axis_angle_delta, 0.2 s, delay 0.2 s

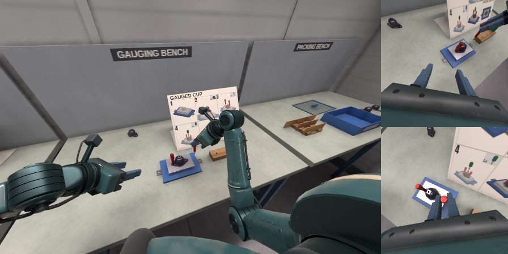R 487 -177 991, 48 39 -78, 63 -78 0, 14. L 415 79 1016, 52 -50 -70, -70 -72 -1, 56. Base. Camera 112 -28 1374, 76 -26 -60, -32 -95 0

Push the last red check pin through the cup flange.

right position: -0.1 4.3 -1.8; rotation: 0.00 0.00 1.00 4.0; gripper: 0.0
left position: 0.0 0.0 0.0
base: 0.0 0.0 0.0
